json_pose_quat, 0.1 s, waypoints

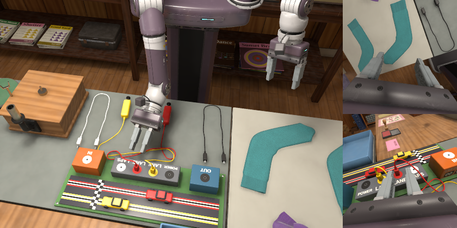R 564 -103 102, 90 -17 -40, -19 -98 -1, 28. L 365 320 280, 26 10 -96, -57 -79 -23, 73. Base. Camera 1037 83 891, -62 -10 -78, -15 99 0
{"right": {"position": [0.564, -0.103, 0.102], "rotation": [0.048, 0.833, -0.083, 0.545], "gripper": 0.028}, "left": {"position": [0.365, 0.320, 0.280], "rotation": [0.088, -0.939, 0.314, -0.108], "gripper": 0.073}, "base": [0.000, 0.000, 0.000]}

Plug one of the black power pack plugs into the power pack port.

{"right": {"position": [0.555, -0.109, 0.115], "rotation": [0.054, 0.831, -0.075, 0.548], "gripper": 0.031}, "left": {"position": [0.368, 0.312, 0.272], "rotation": [0.081, -0.924, 0.361, -0.101]}}
